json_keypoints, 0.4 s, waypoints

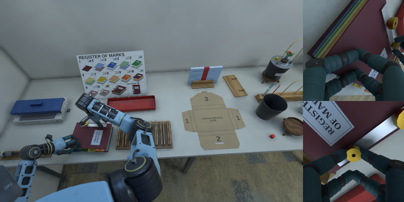R 532 -157 67, 3 -8 -100, 93 36 0, 16, tips 19 -16 129, 19 16 130, -19 4 126, -19 -6 126. L 482 7 53, 21 -65 -73, 22 -70 68, 0, tips 19 8 129, 19 0 122, -19 -2 121, -19 6 129. Base. Camera -27 -234 909, 53 -24 -81, -46 -89 -3
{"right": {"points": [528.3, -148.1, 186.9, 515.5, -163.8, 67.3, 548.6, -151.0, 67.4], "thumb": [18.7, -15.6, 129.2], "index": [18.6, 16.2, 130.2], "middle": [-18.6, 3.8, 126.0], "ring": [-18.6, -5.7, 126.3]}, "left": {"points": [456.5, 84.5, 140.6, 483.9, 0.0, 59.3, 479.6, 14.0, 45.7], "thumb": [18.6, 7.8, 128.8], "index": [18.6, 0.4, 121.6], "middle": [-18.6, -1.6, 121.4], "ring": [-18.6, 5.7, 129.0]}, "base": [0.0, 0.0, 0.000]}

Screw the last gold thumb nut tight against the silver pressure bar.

{"right": {"points": [526.6, -147.5, 186.5, 515.7, -157.1, 67.0, 535.7, -158.7, 67.0], "thumb": [19.2, 11.7, 114.2], "index": [18.6, -25.7, 101.2], "middle": [-18.6, -25.1, 103.7], "ring": [-18.6, 23.4, 104.3]}, "left": {"points": [456.0, 84.6, 133.1, 483.3, -1.0, 52.9, 478.8, 12.8, 39.2], "thumb": [18.6, 0.9, 125.4], "index": [18.6, 3.0, 120.4], "middle": [-18.6, 3.7, 118.9], "ring": [-18.6, -7.3, 121.4]}, "base": [-0.1, -0.1, 0.000]}
